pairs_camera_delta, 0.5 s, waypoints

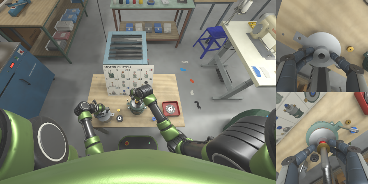R -12 69 873, 3 48 88, 82 49 -29, 35, tips 0 -26 145, 12 26 147, -12 26 147. L -282 176 901, 0 45 89, 87 -43 22, 44, tips 0 31 146, 12 -30 146, -12 -30 147. Base. Head 0 63. Camera 1714, 0 -45 -89

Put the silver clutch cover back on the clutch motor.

R: position x=+0 y=-16 z=-30 rotation rx=-0.1 ry=-0.7 rz=-1.4 grip=-2 thumb thumb_x=+0 thumb_y=+2 thumb_z=-1 index index_x=+0 index_y=-2 index_z=-1 middle middle_x=+0 middle_y=-2 middle_z=-1 | L: position x=+1 y=+1 z=+1 rotation rx=+0.0 ry=+0.0 rz=+0.0 grip=-24 thumb thumb_x=+0 thumb_y=-5 thumb_z=+0 index index_x=+0 index_y=+2 index_z=+0 middle middle_x=+0 middle_y=+5 middle_z=+0 | base forward=+0 left=+0 turn_left=+0.0
